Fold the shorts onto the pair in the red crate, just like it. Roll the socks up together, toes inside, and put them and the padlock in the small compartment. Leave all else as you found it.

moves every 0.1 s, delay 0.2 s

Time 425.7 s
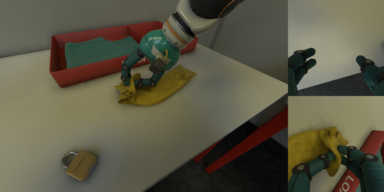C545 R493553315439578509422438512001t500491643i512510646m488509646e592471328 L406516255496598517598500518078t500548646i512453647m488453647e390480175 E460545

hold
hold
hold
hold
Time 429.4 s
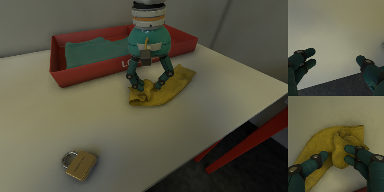C545 R504555314506600500400506504030t500476645i512523646m488523646e561456334 L406516255496598517598501518078t500548646i512453647m488453647e390480175 E460545

R493494498500500497500i500501500
R493496499500500498500
R492497500
R494498500
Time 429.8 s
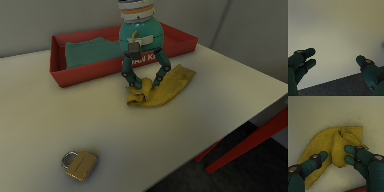C545 R502551314514599500401514504031t500476645i512523646m488524647e556455334 L406516255496598517598501518078t500548646i512453647m488453647e390480176 E460545

hold
hold
R500500500
hold
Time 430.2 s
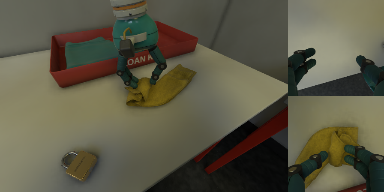C545 R500550314514599500401514505031t500476645i512524646m488524647e553455334 L406516255496598517598501518078t500548646i512453647m488453647e390480176 E460545

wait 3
R496498500t500499500i500501500m500501500
R492496500500500501500t500497500i500502500m500503500
R490496499
R490498499t500496500i500504500m500504500
R491500500500500501500
R492501500t500496500i500504500m500504500
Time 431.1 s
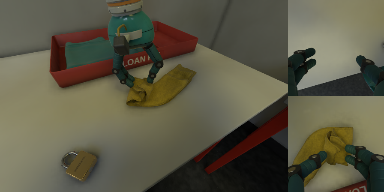C545 R497549313514599500401514504035t500473645i512525646m488526647e552455334 L406516255496598517598501518078t500548646i512453647m488453647e390480176 E460545

R493502500500500501500i500503500
R493503500t500496500i500504500m500504500e492500499
R494505500i500504500
R495506500t500497500m500503500
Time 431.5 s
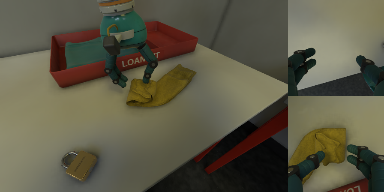C545 R493550313513599500401513505043t500469646i512529646m488530647e549455333 L406516255496598517598501518078t500548646i512453647m488453647e390480175 E460545

R496508500500500499500i500502500
R497510500
R498510500500500498500
R499510500500500498500t500501500m500499500
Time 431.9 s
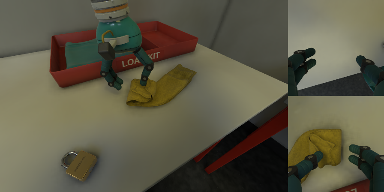C545 R491552313513599500401513504050t500466645i512533646m488533647e546457333 L406516255496598517598501518078t500548646i512453647m488453647e390480176 E460545

R500510500500500497500i500499500
R501510500500500497500
hold
R500502500
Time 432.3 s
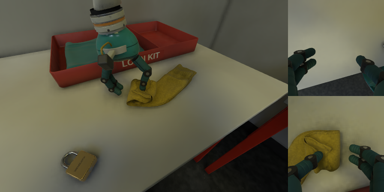C545 R491557313516599499401516504050t500466645i512533646m488533647e542460333 L406516255496598517598501518078t500548646i512453647m488453647e390480176 E460545

hold
hold
R500495500500500499500
R500489500
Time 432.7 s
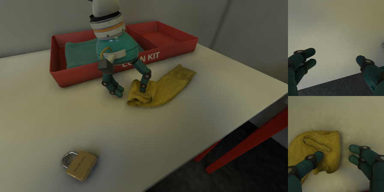C545 R491558313518598499402518504049t500467645i512532646m488532647e541461332 L406516255496598517598501518078t500548646i512453647m488453647e390480176 E460545

R501487500
R503488500t500501500m500499500
R505488500500500503500t500504499i500497500m500496499
R507489500500500506500t500502500i500498500m500498500
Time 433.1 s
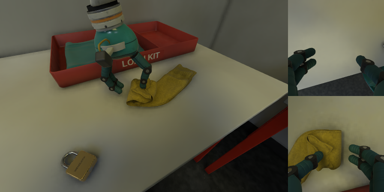C545 R491554313519598499402519504049t500467645i512532646m488532647e542459332 L406516255496598517598501518078t500548646i512453647m488453647e390480176 E460545

R510492501501500508500t500504499i500497499m500496499
R511494500500500507500t500500501i500499500m500499500
R512496500500500505500
R512498500500500504500i500501500e517494500
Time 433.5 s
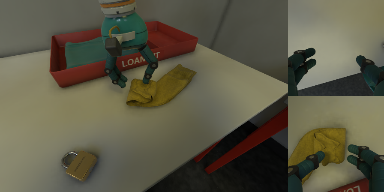C545 R495550313510600500401510504042t500470645i512530646m488529646e550455333 L406516255496598517598500518078t500548646i512453647m488453647e390480175 E460545

R513500500500500503500t500501500i500499500
R513500500500500502500i500501500
R513501500500500504500t500505499i500498500m500497500
R513502501500500505500t500501499m500499500
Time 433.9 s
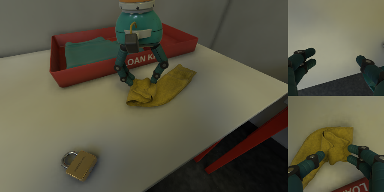C545 R500549313504600500400504504043t500470646i512530646m488529646e558453334 L406516255496598517598500518078t500548646i512453647m488453647e390480176 E460545

R508501501500500504500t500503499i500498500m500498500
Rt500499500m500501500
hold
Rm500501500
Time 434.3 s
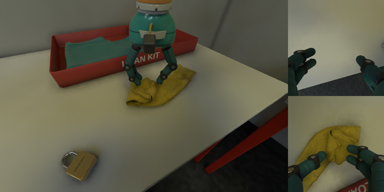C545 R504549314498600500400498504038t500472645i512528646m488527646e566453333 L406516255496598517598501518078t500548646i512453647m488453647e390480176 E460545

R501501500
R503504499500500502500
R505507499500500504500
R506509499500500504500
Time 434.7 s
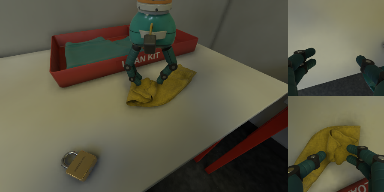C545 R504549314498600500400498504040t500472645i512528646m488528646e567453333 L406516255496598517598501518078t500548646i512453647m488453647e390480176 E460545

R505509500501500504500i500501500
R503509499500500503500t500503500i500498500m500497500
R501509499500500502500t500501500m500498500
R500510500t500504500i500497500m500497500
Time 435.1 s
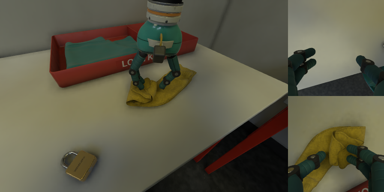C545 R506553313492600501400492504040t500472645i512528646m488528646e571455333 L406516255496598517598501518078t500548646i512453647m488453647e390480175 E460545

R500509500t500502500m500498500
R499506501500500501500t500503500m500498500
Rt500507498i500495499m500494499
R498501500500500502500t500500501i500500501m500499500
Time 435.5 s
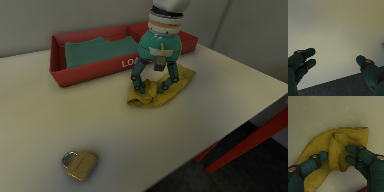C545 R506557313490600501401490504033t500475645i512526646m488525646e571457334 L406516255496598517598501518078t500548646i512453647m488453647e390480176 E460545

R498500500500500503500t500504499i500497499m500497499
R498500500t500509497i500493498m500493498
R498500500500500502500t500515495i500488497m500488497
R498501500500500502500t500512496
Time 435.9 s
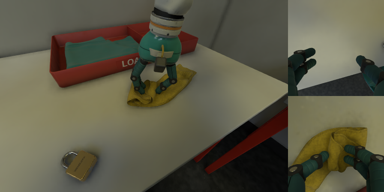C545 R505557313487599501401487504026t500479644i512523646m488522646e572458333 L406516255496598517598501518078t500548646i512453647m488453647e390480176 E460545

R498500500500500502500t500508497i500492498m500492498
R498500500500500502500t500506499i500494499m500494499
R498500500500500502500i500495499m500495499
Rt500504499i500495499m500495499
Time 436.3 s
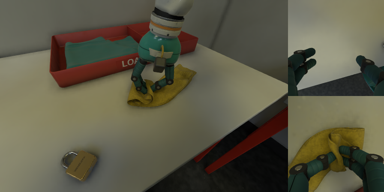C545 R504557313484599501401484504002t500493640i512512643m488511643e573458333 L406516255496598517598501518078t500548646i512453647m488453647e390480176 E460545

R498500501500500501500t500505499i500495499m500495499
R498499501t500506498i500494499m500495499
R498499500m500494499
Rt500507497i500494498
